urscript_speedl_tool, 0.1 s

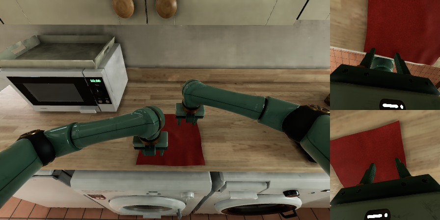R 98 491 398, 0 98 18, 100 0 -1, 55. L -46 495 254, 0 100 7, 100 0 -1, 55. Base. Head 0 46. Camera 1462, 0 72 70, 100 0 0

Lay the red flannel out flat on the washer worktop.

speedl(in_tool([0.127, -0.101, 0.045, -0.01, 0.03, 0.00]), a=5) # right
rq_move(118) # right
speedl(in_tool([-0.015, 0.090, 0.018, 0.00, -0.10, 0.00]), a=5) # left
rq_move(117) # left
set_base([0.000, 0.000, 0.00])
set_head([0.00, 0.00])
